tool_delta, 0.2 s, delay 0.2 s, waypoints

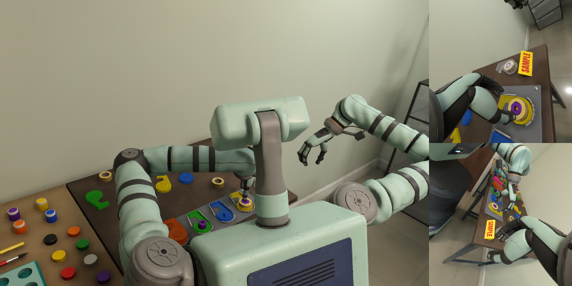R 345 567 920, 0 100 0, -98 0 -18, 30, tips 12 18 105, 18 61 105, 3 60 106. L 131 634 836, 0 100 0, -11 0 -99, 46, tips 13 -10 105, 18 -69 106, 3 -69 105. Base. Camera 689, 3 49 87, 100 -6 0

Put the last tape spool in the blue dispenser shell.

R500500500500500499501t500499500i500500500m501501500 L473424487500500511487t500491500i500507500m500505500 B500500500
